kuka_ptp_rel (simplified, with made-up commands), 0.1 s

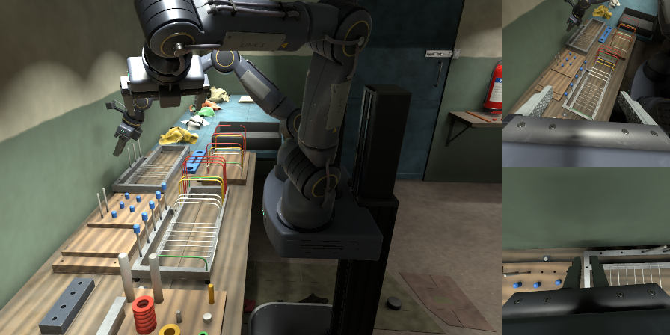R joints -13 51 -10 66 -20 37 13, 710 -156 1023, 50 3 -87, 5 -100 0, 16. L joints 26 -1 -10 76 33 104 -99, 364 349 1308, 28 -71 -64, -93 -37 0, 110. Torso joints 568. Base. Camera 180 951 1445, 4 -92 -39, -100 -4 0

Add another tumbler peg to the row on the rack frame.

R: PTP_REL {A1 -1.95, A2 0.74, A3 -0.11, A4 0.78, A5 -0.42, A6 -0.74, A7 1.02}
